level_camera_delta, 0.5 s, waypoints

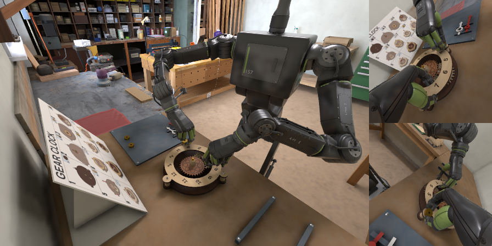R 9 454 569, 1 100 0, 74 0 -67, 17, tips 14 31 124, 23 63 125, 6 64 126, -10 41 58, -22 41 53. L 127 467 450, -2 100 0, 100 2 -5, 26, tips 15 -27 124, 23 -67 125, 6 -68 125, -10 -43 56, -22 -42 51. Base. Camera 1362, 1 54 84, 100 -2 0

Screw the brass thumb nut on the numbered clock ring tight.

R502501501501586501485t503516495i499492498m500491496r500501498l500501498 L500500500500500500485t502484496i499509498m500508498r500500500l500500500 B500500500
